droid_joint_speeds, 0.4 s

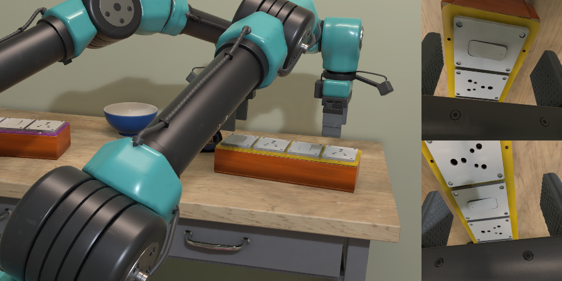R joints -9 65 42 -21 76 -88, 836 -192 143, 0 -1 -100, -98 -21 0, 92. L joints -18 68 47 -20 72 -53, 814 46 117, 0 0 -100, 98 21 0, 92. Camera -400 -595 506, 82 48 -31, 51 -86 3

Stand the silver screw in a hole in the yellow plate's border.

[0.00, -0.05, 0.09, 0.03, -0.05, 0.02, 0.02, 0.00, -0.02, 0.04, 0.00, -0.02, -0.10, 0.02]
